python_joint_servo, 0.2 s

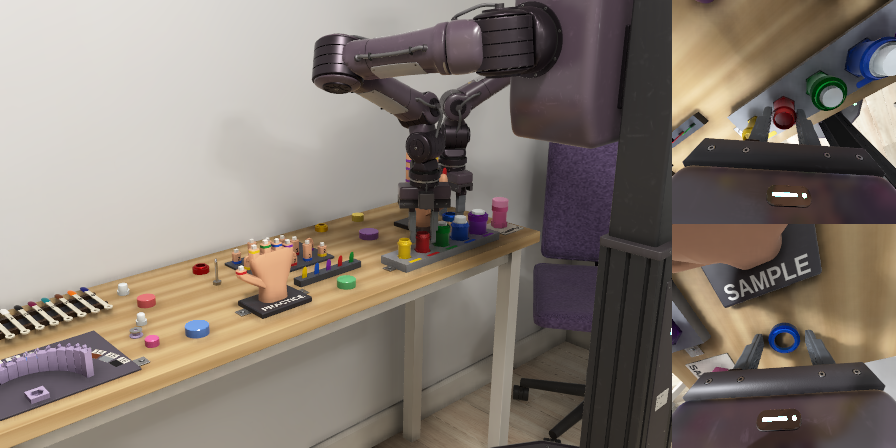R joints 83 30 -118 79 -57 0 64, 506 -187 774, 0 0 -100, 97 -23 0, 60. L joints 83 25 -114 107 -65 -15 130, 367 76 811, 0 0 -100, -64 -77 0, 34. Torso joints 757. Base. Camera -686 1259 1364, 71 -63 -31, -66 -75 -1
right.servo_j([1.443, 0.525, -2.067, 1.377, -0.999, -0.006, 1.112])
right.gripper.move(0.060)
left.servo_j([1.442, 0.443, -1.994, 1.870, -1.139, -0.255, 2.269])
left.gripper.move(0.034)
torso.move(0.757)
base.move(0.000, 0.000, 0.000)

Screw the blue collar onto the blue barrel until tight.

left.servo_j([1.437, 0.441, -1.996, 1.864, -1.135, -0.258, 2.265])
left.gripper.move(0.030)
